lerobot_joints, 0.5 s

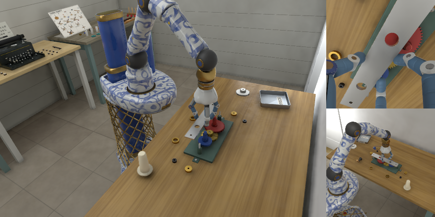R joints 1 27 5 102 -3 51 -17, 519 18 935, 0 0 -100, 93 37 0, 49, tips 0 -36 147, 26 16 146, -27 16 146. Torso joints 516. Base. Camera 1027 -524 1504, -68 46 -57, 60 79 -8
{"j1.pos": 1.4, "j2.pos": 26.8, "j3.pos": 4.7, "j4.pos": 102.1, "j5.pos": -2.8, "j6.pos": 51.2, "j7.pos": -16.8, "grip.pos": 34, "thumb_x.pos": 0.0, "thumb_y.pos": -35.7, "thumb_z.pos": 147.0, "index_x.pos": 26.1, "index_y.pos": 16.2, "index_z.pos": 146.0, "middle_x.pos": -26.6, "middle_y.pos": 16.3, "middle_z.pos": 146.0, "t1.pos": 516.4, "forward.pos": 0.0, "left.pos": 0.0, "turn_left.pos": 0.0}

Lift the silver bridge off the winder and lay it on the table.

{"j1.pos": 4.3, "j2.pos": 24.0, "j3.pos": 3.8, "j4.pos": 120.0, "j5.pos": -3.4, "j6.pos": 36.9, "j7.pos": -19.4, "grip.pos": 24, "thumb_x.pos": 0.0, "thumb_y.pos": -28.5, "thumb_z.pos": 145.3, "index_x.pos": 26.1, "index_y.pos": 11.1, "index_z.pos": 145.0, "middle_x.pos": -25.9, "middle_y.pos": 11.4, "middle_z.pos": 145.0, "t1.pos": 516.4, "forward.pos": -0.1, "left.pos": 0.1, "turn_left.pos": 0.0}
